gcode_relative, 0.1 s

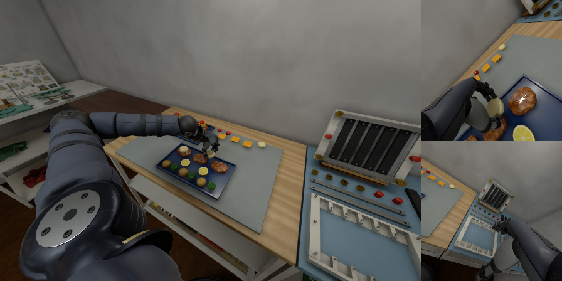R 334 -152 370, 0 0 -100, 100 0 0, 96, tips 15 -12 123, 21 106 124, 4 106 125, -13 107 122, -28 104 102. L 486 378 85, 0 0 -100, -100 0 0, 39, tips 15 -16 125, 24 -69 125, 7 -70 126, -10 -41 61, -22 -40 56. Base. Camera 115 56 560, 59 50 -63, 65 -76 0

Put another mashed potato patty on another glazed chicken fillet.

T2 G91 G1 X-4.9 Y10.7 Z-2.1 A0.0 B0.0 C0.0 S24.0
